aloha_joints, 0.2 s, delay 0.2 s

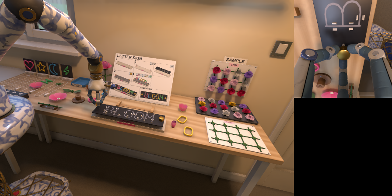R joints 83 42 46 110 -42 46 -163, 357 -318 74, 0 0 -100, -86 51 0, 19, tips 0 -16 146, 16 9 145, -16 10 145. Torso joints 516. Base. Camera -346 -711 550, 86 15 -48, 21 -97 8
[1.441, 0.731, 0.805, 1.926, -0.728, 0.808, -2.839, 0.14, 0.000, -0.016, 0.146, 0.016, 0.009, 0.145, -0.016, 0.010, 0.145, 0.516, 0.000, 0.000, 0.000]

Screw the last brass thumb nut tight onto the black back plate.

[1.435, 0.749, 0.791, 1.916, -0.740, 0.800, -2.839, 0.03, 0.000, -0.003, 0.139, -0.003, -0.001, 0.134, 0.002, 0.000, 0.135, 0.516, 0.000, 0.000, 0.000]
